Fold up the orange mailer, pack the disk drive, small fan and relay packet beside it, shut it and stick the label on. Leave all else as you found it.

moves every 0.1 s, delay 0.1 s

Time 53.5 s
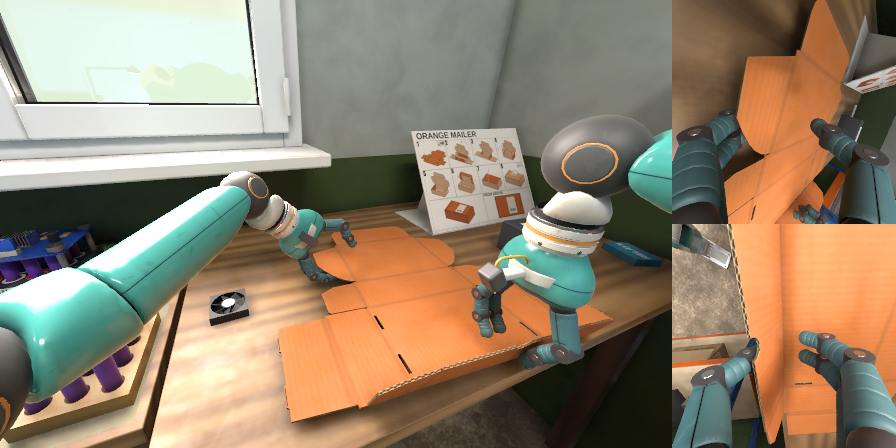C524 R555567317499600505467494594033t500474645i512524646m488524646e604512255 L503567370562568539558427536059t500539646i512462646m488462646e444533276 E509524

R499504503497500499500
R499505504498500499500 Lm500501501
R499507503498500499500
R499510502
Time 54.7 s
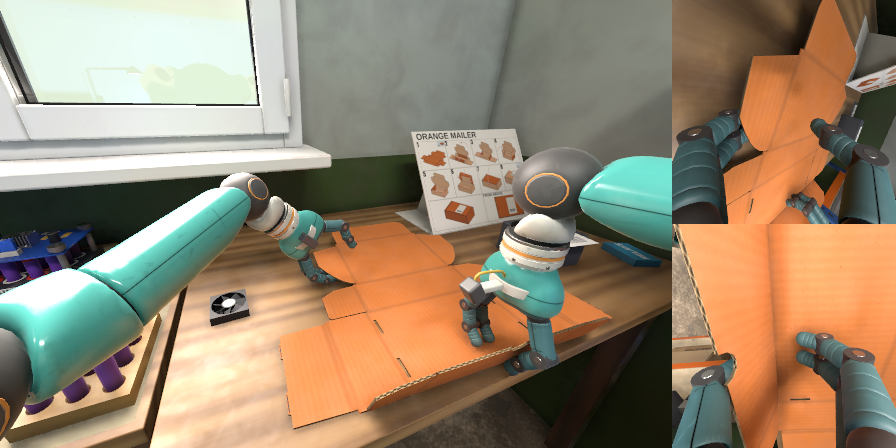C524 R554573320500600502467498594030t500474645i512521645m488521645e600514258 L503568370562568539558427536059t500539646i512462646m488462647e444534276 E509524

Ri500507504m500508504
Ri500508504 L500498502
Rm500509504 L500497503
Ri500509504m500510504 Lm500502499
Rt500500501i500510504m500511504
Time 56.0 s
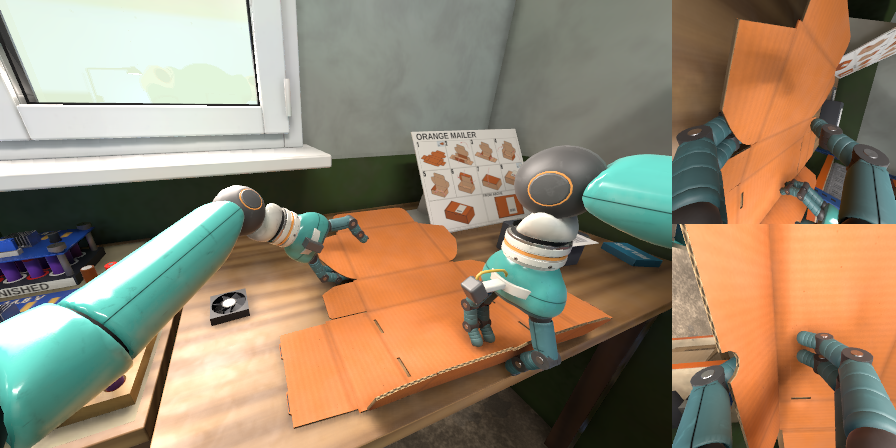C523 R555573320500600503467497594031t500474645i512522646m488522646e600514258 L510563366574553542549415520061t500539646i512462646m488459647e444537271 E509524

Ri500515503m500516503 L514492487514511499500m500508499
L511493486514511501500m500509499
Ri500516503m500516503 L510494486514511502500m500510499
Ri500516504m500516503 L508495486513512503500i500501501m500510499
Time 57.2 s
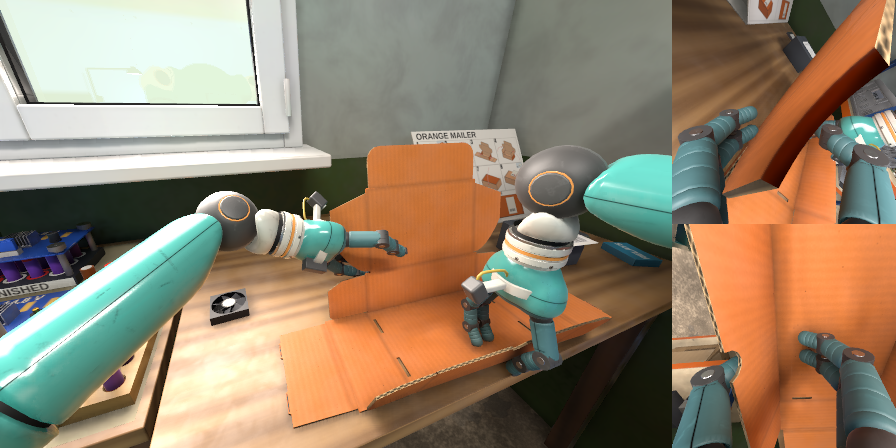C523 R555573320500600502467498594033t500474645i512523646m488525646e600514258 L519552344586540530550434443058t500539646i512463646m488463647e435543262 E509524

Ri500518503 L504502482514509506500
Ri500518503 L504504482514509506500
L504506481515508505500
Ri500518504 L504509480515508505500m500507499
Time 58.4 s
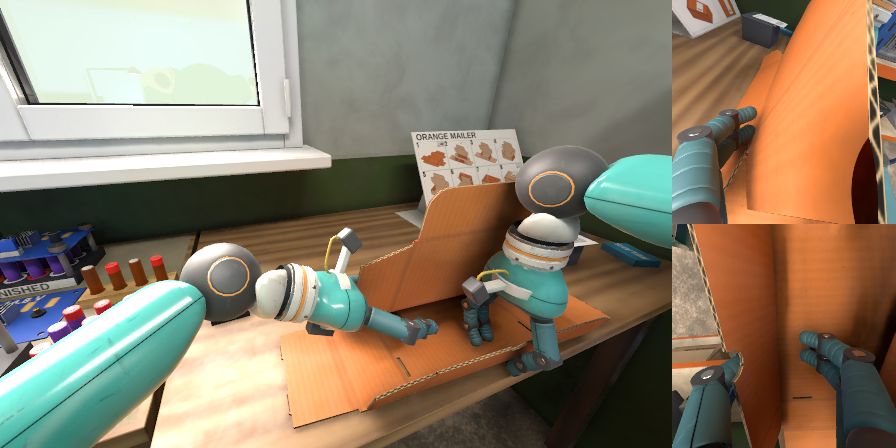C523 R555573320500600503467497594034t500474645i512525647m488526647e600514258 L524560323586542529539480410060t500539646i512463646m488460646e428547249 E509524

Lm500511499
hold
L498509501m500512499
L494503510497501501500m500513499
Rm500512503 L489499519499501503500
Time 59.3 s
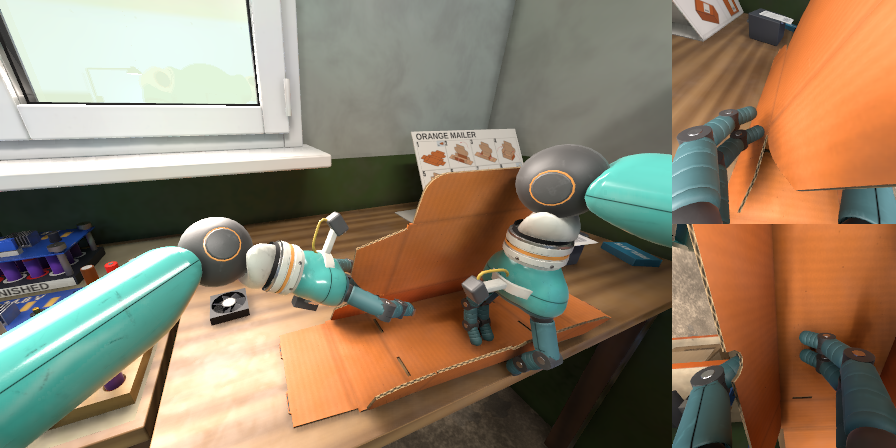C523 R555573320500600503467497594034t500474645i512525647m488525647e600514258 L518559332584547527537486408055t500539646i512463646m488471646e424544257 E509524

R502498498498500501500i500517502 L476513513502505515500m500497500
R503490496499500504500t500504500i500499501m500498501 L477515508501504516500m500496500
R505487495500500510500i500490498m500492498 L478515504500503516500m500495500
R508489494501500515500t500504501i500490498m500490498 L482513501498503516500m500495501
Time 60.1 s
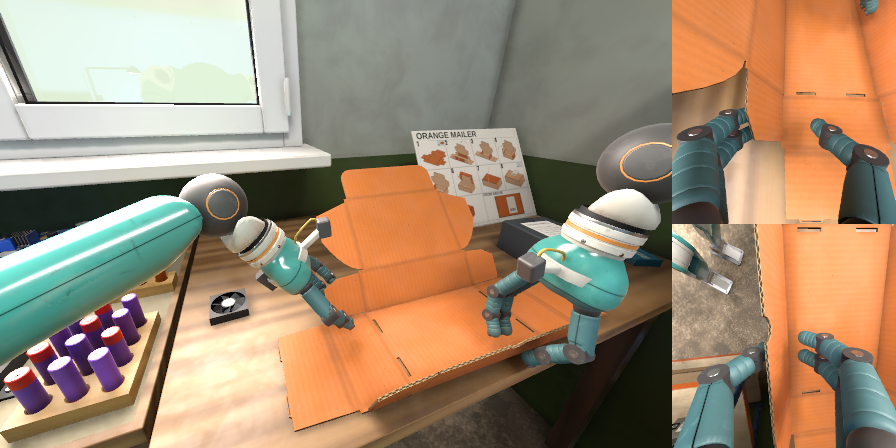C524 R558566317473596504469488594025t500480645i512522647m488522647e610513248 L501569337559578519530500405059t500539646i512463646m488464647e417535270 E509524

R504498497501500507500t500505500i500495500m500495500
R501500500500500502500t500505500i500495500m500495500
Rt500505500i500494500m500495500
Rt500505500i500494500m500495500
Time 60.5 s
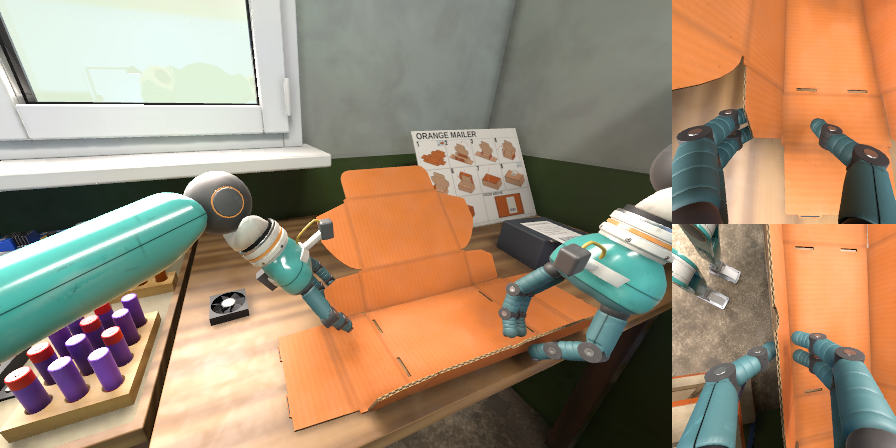C524 R560564316461592506471482594013t500486646i512516647m488516647e613514243 L501569337558580518530500405059t500539646i512463646m488463647e418535271 E509524

Rt500505500i500494500m500495500
R500502500497500499500t500505500i500494500m500495500
R499501503491500497500t500504500i500494500m500495500
R498500505487500496500t500503499i500498499m500498499
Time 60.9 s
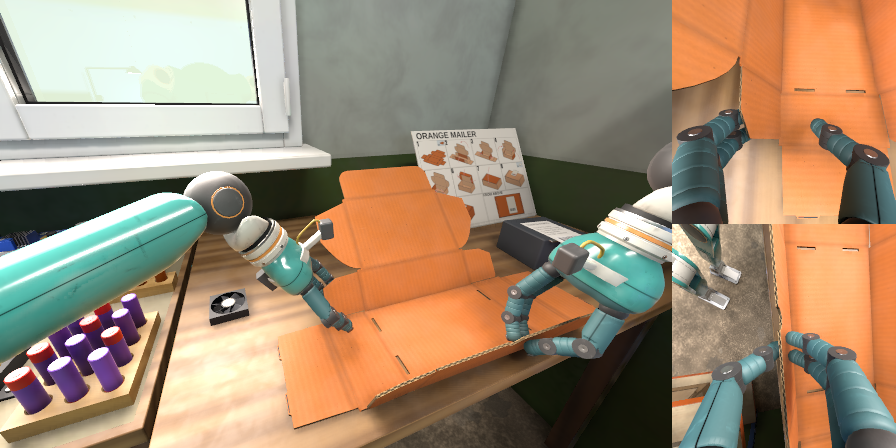C524 R560564316462592504470484594002t500491646i512509647m488511647e612514244 L501569337558580518530500405059t500539646i512463646m488463647e418535271 E509524

R498500506485500496500t500512494i500492496m500492496
R498501505487500496500t500520489i500487493m500486493
R498500503493500497500t500523485i500484491m500482491
Rt500522486
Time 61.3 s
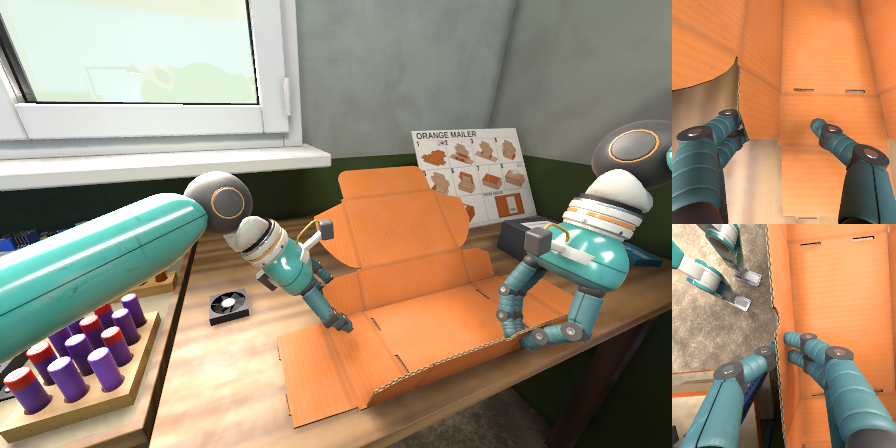C524 R559564317467593486470504595000t500493646i512507646m488510646e606510255 L501570336558580518530500405059t500539646i512462646m488463647e418535271 E509524

Rt500522487i500484492
hold
hold
hold
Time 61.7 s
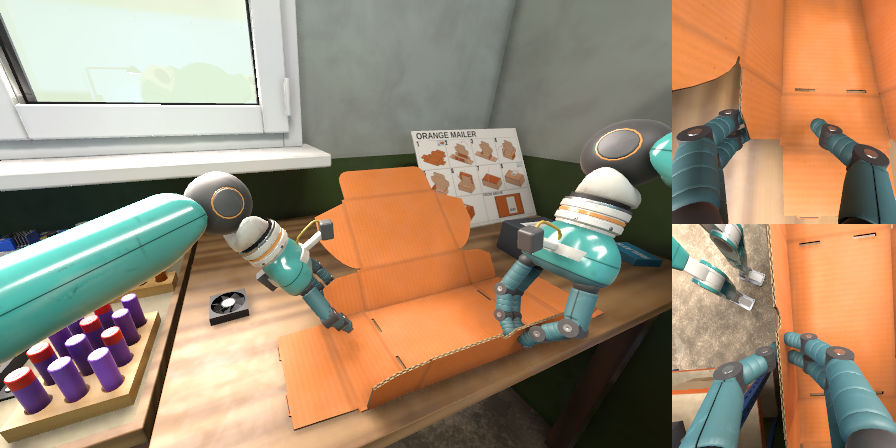C524 R559564318468593484470506595000t500493645i512507646m488510646e605510256 L501570336558580518530500405059t500539646i512462646m488463647e418535271 E509524

L500502499
hold
R500501500499500500500 L500502499
hold
hold
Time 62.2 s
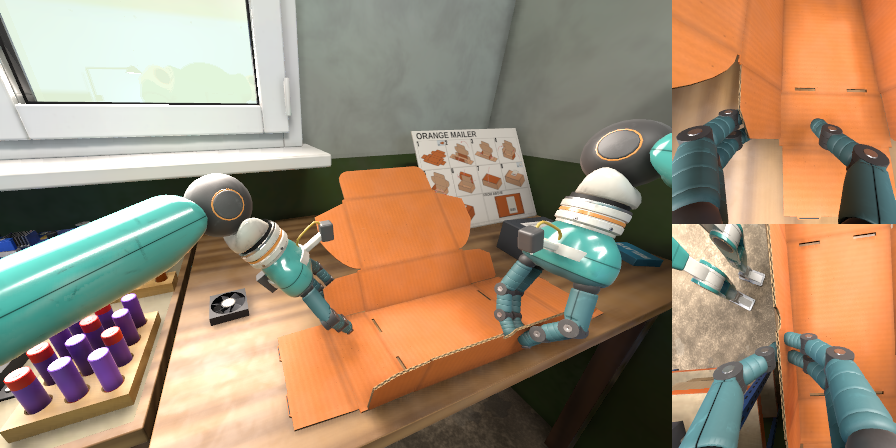C524 R559564318468593484470506595000t500493645i512507646m488510646e605510256 L501570336558580518530500405059t500539646i512462646m488463647e418535270 E509524

hold
Le493494505
Le484485513
Le479478518
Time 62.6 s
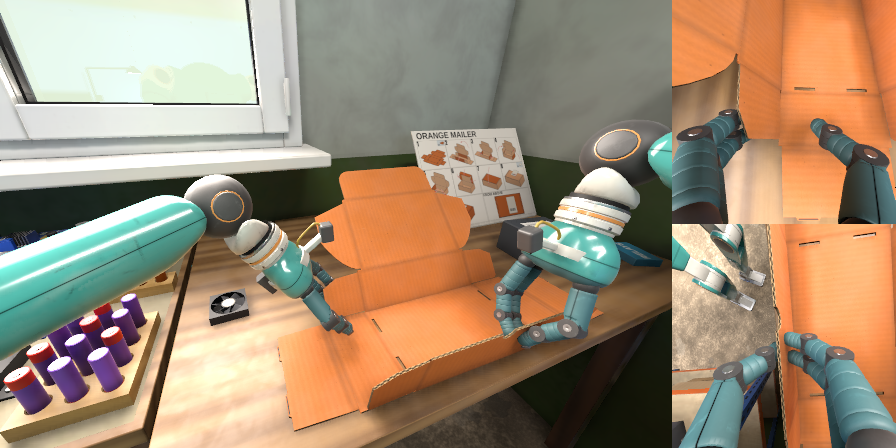C524 R559564318468593484470506595000t500493645i512507646m488510646e605510257 L501570336558580518530500405059t500539646i512462646m488463647e416534271 E509524

Le479475520
Le482474520
Le485473519
Le487472519
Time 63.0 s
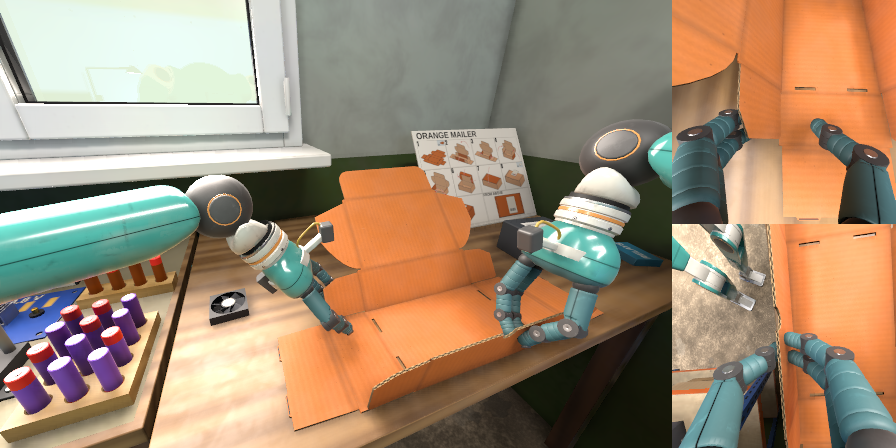C524 R559564318468593484470507595000t500493645i512507646m488510646e605510257 L501570336557580518530500405059t500539646i512462646m488463647e408524279 E509524

L499500500e490471519
Le493471518
Le495470518
Le498471517
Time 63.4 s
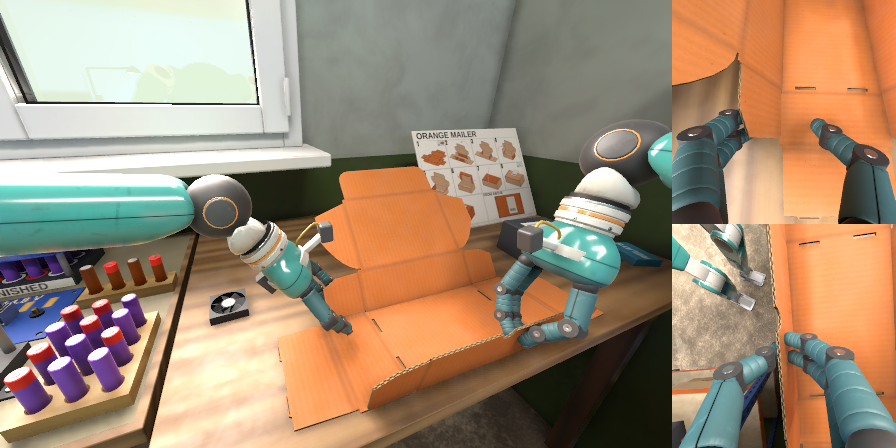C524 R559564318468593484470507595000t500493645i512507646m488510646e605510257 L501570336558580518530500405059t500539646i512462646m488463647e404511287 E509524

Le500471516
Le502471516
Le504472515
hold
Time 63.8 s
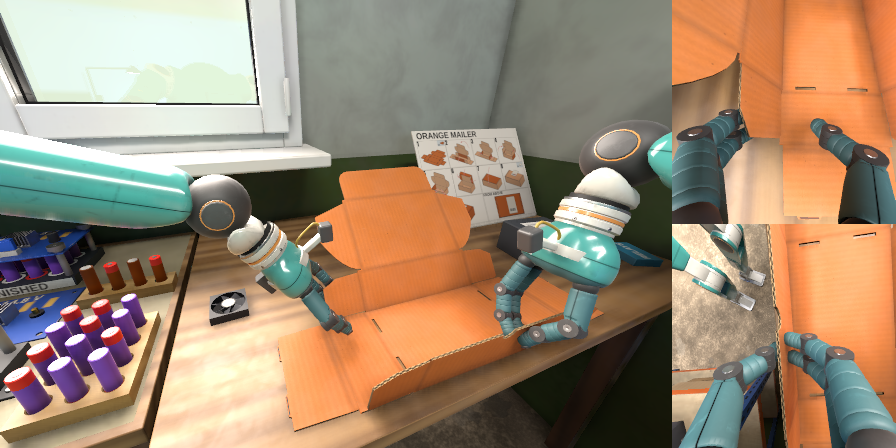C524 R559564318468593484470507595000t500493645i512507646m488510646e605510257 L501570336558580518530500405059t500539646i512462646m488463647e403499295 E509524

hold
L499501499
hold
hold
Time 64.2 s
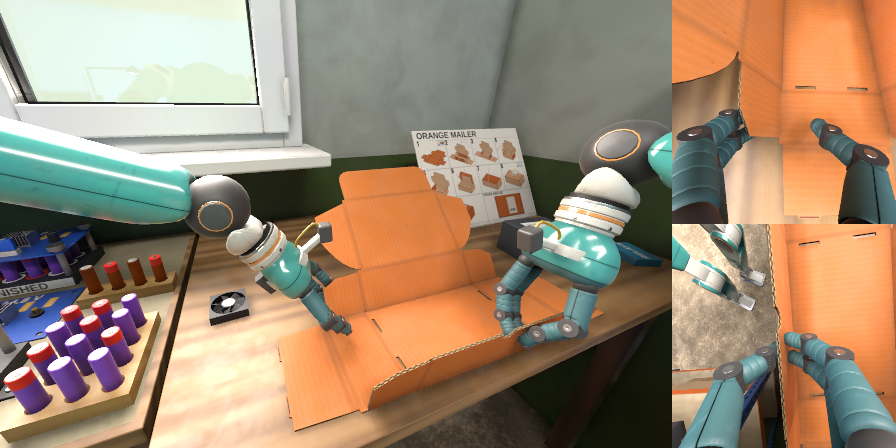C524 R559564318468593484470507595000t500493645i512507646m488510646e605510257 L501570336558580518530500405059t500539646i512462646m488463647e404495297 E509524

R500505504504499501500 L505494488499499501500e500496502
R499509507507497502500 L510489477499498502500
R500509505 L515487474499498502500
R501509502 L520489477499499502500
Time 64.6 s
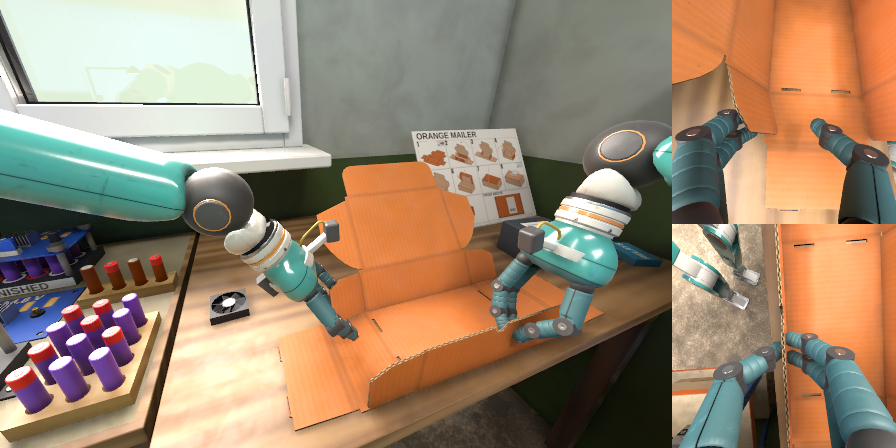C523 R559564320466593489467500595000t500494644i512508646m488508645e605511256 L503567330556581519532500405060t500539646i512460646m488463647e404494297 E509524

R501509501500500500500 L527490487
L533492496i500504501
L536495505
R502509498 L535498510e533502510
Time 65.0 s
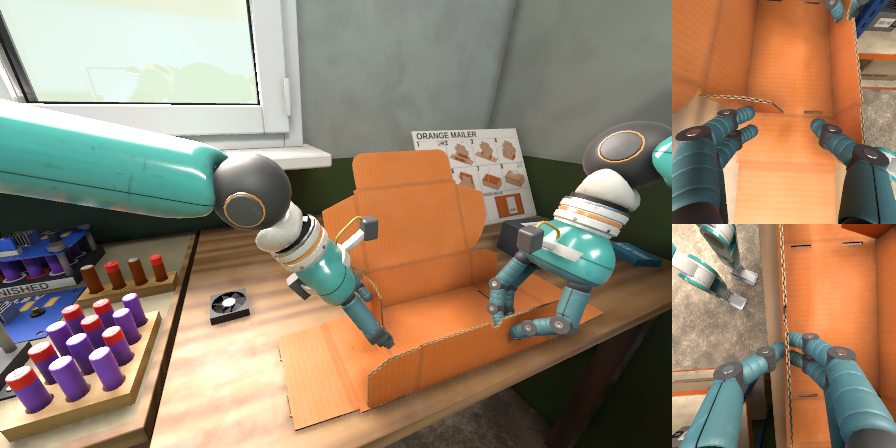C524 R558564321466593489467499595000t500495644i512509646m488508645e605511256 L515564325555582518532500405060t500539646i512461647m488463647e410496299 E509524

L531499512i500503500e531500509
L523500510e524500506
L501501501
L478499492i500499500
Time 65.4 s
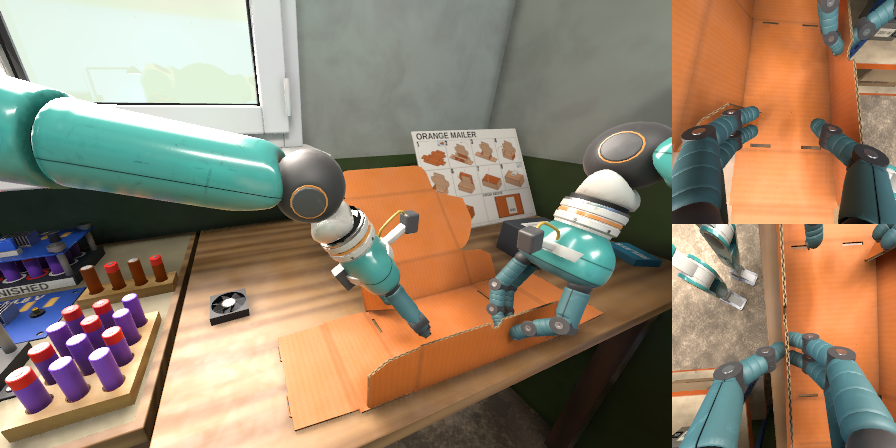C524 R558564320465593489467499595000t500495644i512509646m488508645e605511256 L526563328555582518532500405058t500539646i512465647m488463647e423497302 E509524

L462500485i500498500
L457502479
L459506472i500498500e459498483
L465509467
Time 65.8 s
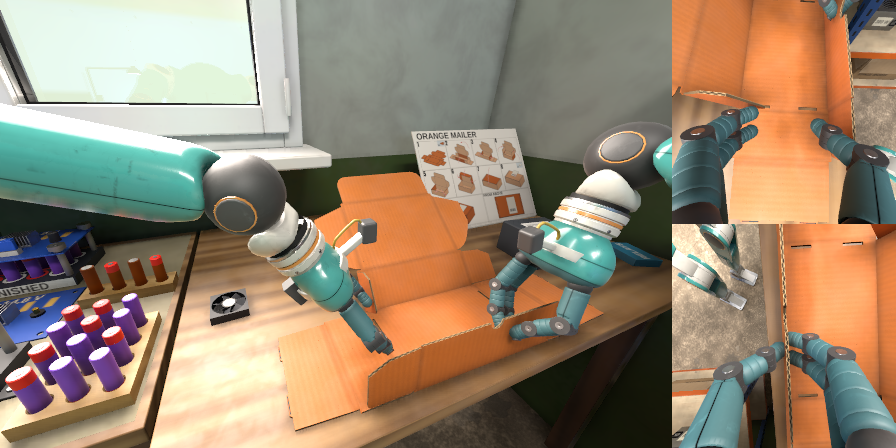C524 R558564320466593489467499595000t500495644i512509646m488508645e605511256 L510564321555582519533500405058t500539646i512464647m488463647e409497298 E509524

L476509462
L488507459i500499500
L502503456e496518488
L512501454e506522492
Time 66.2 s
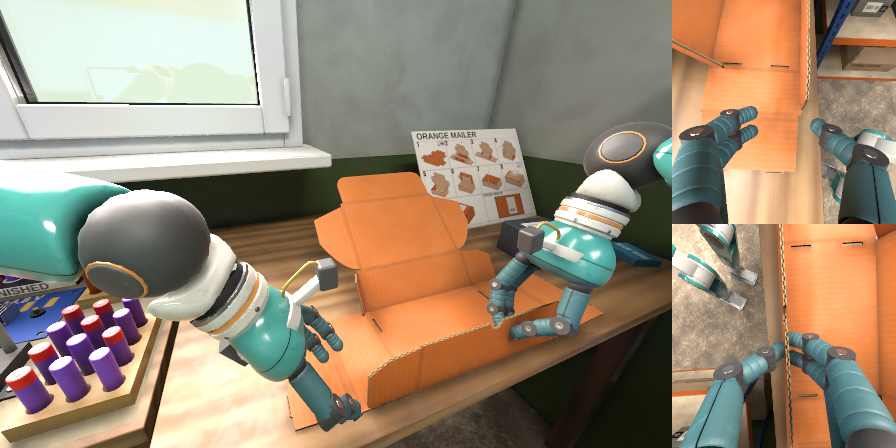C524 R558564320466593490467499595000t500495644i512509646m488508645e605511256 L501567304555582519532500405059t500539646i512463647m488463647e397500290 E509524

L516501453e512527492
L517500456e516528492
L520500470e521523497
L523501486
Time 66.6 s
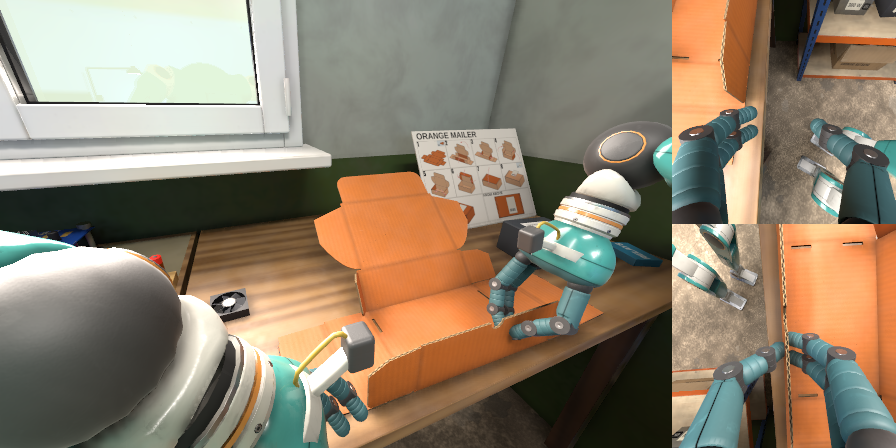C523 R558564320466593490467499595000t500495644i512509646m488508645e605511256 L507567284555582519532500405059t500539646i512463647m488463647e401511286 E509524

L525502502
L523502514
L511501523
L498500530
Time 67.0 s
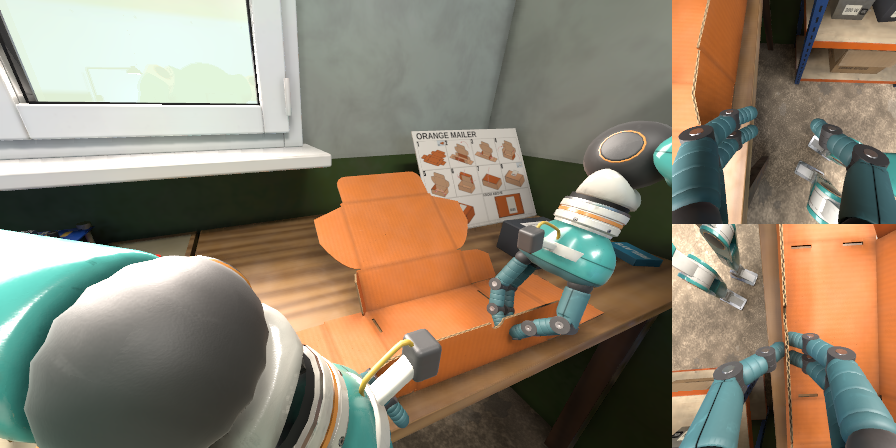C524 R558564320466593490467499595000t500495644i512509646m488508645e605511256 L517568286555582519532500405059t500539646i512463647m488463647e411516288 E509524

L492500534e492481509
L494501535e495481510
L504500534e505486511
L515500531e515492511
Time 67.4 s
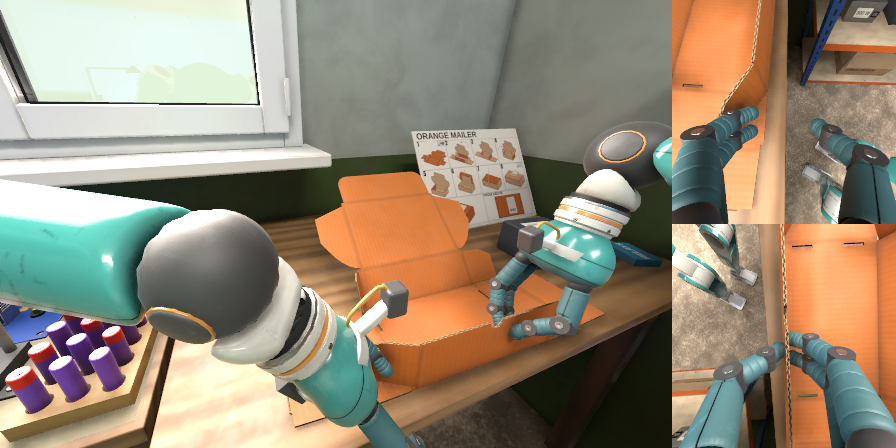C524 R558564321466593490467498595000t500495644i512509646m488508645e605511256 L515568300554582519532500405058t500539646i512465647m488463647e409509292 E509524

L525500524i500497500e525497511
L532500517i500495500
L535501510
L533501503i500497500
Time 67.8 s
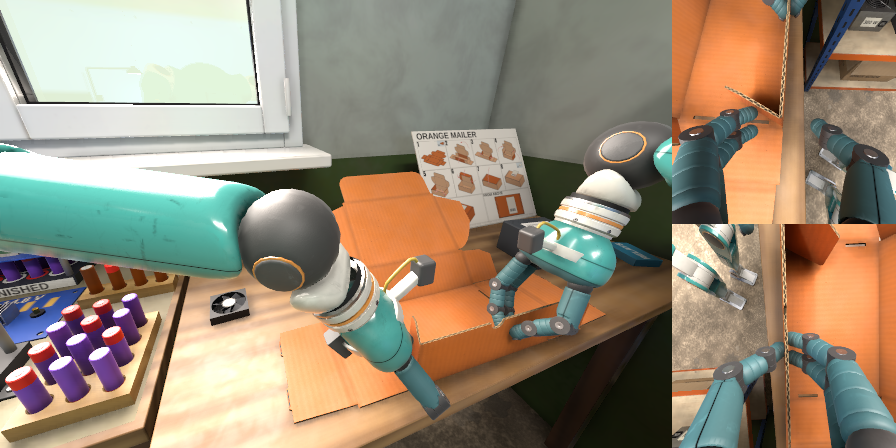C524 R559564320466593490467498595000t500495644i512509646m488508645e605511256 L526568308555582518532500405059t500539646i512462646m488463647e418507296 E509524

L519500498
L500500495
L478500492e478497497
L460500489i500502500e462494493
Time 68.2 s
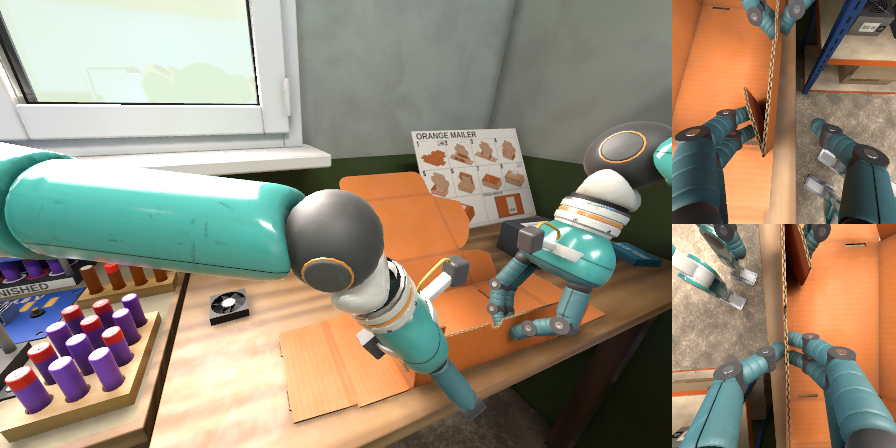C524 R558564320465593490467498595000t500495644i512509646m488508645e605511256 L531567307555582519532500405060t500539646i512460647m488463647e426509297 E509524

L452500489e453493489
L451500489500499500500t500501500i500501500m500498500e452492485
L452501493501496499500e453494480
L454502498503492498500t500503500i500498500m500496500e455498474
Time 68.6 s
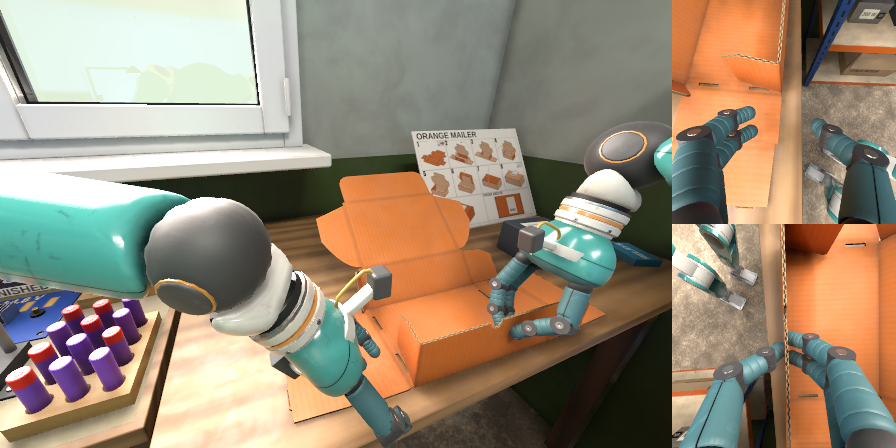C524 R559564320466593490468498595000t500495644i512509646m488508645e605511256 L510567303555581520534500406060t500539646i512461647m488462647e407506293 E509524

L455504502505488497500t500503500m500497500e458503468
L457504505506485496500t500504500i500497500m500496500e461506463
L458505507507483495500t500504500i500497500e464507460
L458506507507483495500t500504500i500496500m500496500e468506459
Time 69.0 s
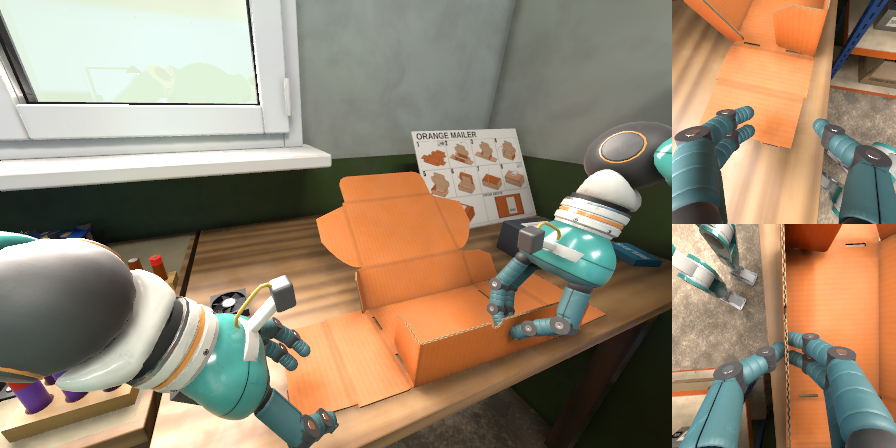C524 R559564320465593490468498595000t500495644i512509646m488508645e605511256 L491568304553576536551505414067t500542646i512459647m488458647e388507279 E509524

L460505507507485495500t500503500e473504460
L466504506506487496500e479503465
L480503504504491498500e489503479
Li500499500e497502492
